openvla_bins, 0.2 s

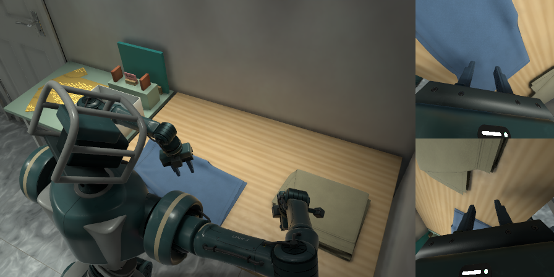R 241 256 1213, 1 42 91, 5 91 -42, 43. L -84 120 1392, 27 65 71, 96 -25 -14, 43. Base. Camera 1958, -6 -72 -69

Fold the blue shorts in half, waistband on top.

128 116 140 130 122 117 99 130 136 120 130 131 139 100 128 128 128
